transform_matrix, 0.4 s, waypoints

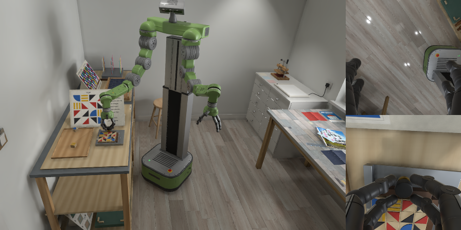R 585 -180 62, 0 0 -100, -73 69 0, 20, tips 18 -18 147, 18 18 147, -18 18 147, -18 -18 147. L 346 533 244, 0 0 -100, 0 -100 0, 126, tips 18 74 147, 18 -74 147, -18 -74 147, -18 74 147. Base. Camera 1626 1038 1094, -74 -45 -50, -55 83 5
right matrix: -0.686 -0.727 -0.001 0.585 -0.727 0.686 -0.004 -0.180 0.003 -0.002 -1.000 0.062; gripper: 0.020; thumb: 0.018 -0.018 0.147; index: 0.018 0.018 0.147; middle: -0.018 0.018 0.147; ring: -0.018 -0.018 0.147
left matrix: 1.000 0.000 -0.002 0.346 0.000 -1.000 -0.002 0.533 -0.002 0.002 -1.000 0.244; gripper: 0.126; thumb: 0.018 0.074 0.147; index: 0.018 -0.074 0.147; middle: -0.018 -0.074 0.147; ring: -0.018 0.074 0.147
base: 0.000 0.000 0.000

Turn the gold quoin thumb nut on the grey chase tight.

right matrix: 0.206 -0.979 0.000 0.585 -0.979 -0.206 -0.004 -0.180 0.004 0.001 -1.000 0.062; thumb: 0.019 -0.019 0.147; middle: -0.018 0.019 0.147
left matrix: 1.000 0.000 -0.001 0.347 0.000 -1.000 -0.001 0.533 -0.001 0.001 -1.000 0.244
